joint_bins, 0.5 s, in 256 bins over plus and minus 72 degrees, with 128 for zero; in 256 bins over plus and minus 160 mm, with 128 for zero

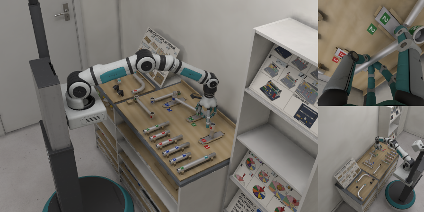R joints 12 67 52 0 60 -3, 758 -142 105, 0 1 -100, 99 -16 0, 12, tips 0 -16 145, 89 -29 145, 7 11 145, -7 11 144, -89 -29 145. Torso joints 719. Base. Camera -228 -1590 1488, 34 72 -60, 91 -42 1

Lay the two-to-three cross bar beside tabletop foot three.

128 135 125 128 124 128 22 128 129 128 128 128 128 129 128 129 127 128 128 128 128 128 128 128 128 128
